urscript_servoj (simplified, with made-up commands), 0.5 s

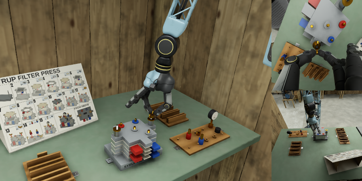R joints -19 63 11 105 -39 10 9, 606 309 1023, 4 9 -100, 59 80 9, 3, tips 0 -14 175, 30 104 173, 0 12 178, -30 99 175. Torso joints 905. Base. Camera -208 553 1481, 90 -18 -40, -17 -98 6
servoj([-0.3278, 1.1009, 0.1973, 1.8337, -0.6885, 0.1801, 0.1511])
rq_move(250)
set_thumb([0.000, -0.014, 0.175])
set_index([0.030, 0.104, 0.173])
set_middle([0.000, 0.012, 0.178])
set_ring([-0.030, 0.099, 0.175])
set_torso([0.905])
set_base([0.000, 0.000, 0.0000])

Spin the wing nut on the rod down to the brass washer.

servoj([-0.3838, 1.1065, 0.2161, 1.7865, -0.6532, 0.3089, 0.1738])
rq_move(189)
set_thumb([0.000, -0.033, 0.176])
set_index([0.030, 0.122, 0.159])
set_middle([0.000, 0.030, 0.178])
set_ring([-0.030, 0.120, 0.160])
